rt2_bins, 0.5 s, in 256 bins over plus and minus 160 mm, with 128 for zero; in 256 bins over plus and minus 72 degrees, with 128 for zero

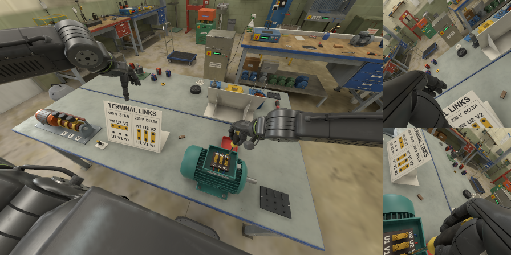R 449 -39 392, -1 -1 -100, 73 69 -1, 21, tips 10 21 104, 18 51 104, 4 57 105, -11 51 102, -23 52 92. L 443 371 527, 0 0 -100, -98 -21 0, 81, tips 13 10 103, 18 -89 104, 3 -90 105, -11 -90 102, -24 -88 86. Base. Camera 126 27 803, 61 21 -77, 33 -94 0

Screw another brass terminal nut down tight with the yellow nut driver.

0 129 129 129 128 128 112 237 130 128 128 128 128 128 128 128 128 128 128 128 128 128 128 128 128 128 128 128 128 0 128 128 128 128 128 128 128 128 128 128 128 128 128 128 128 128 128 128
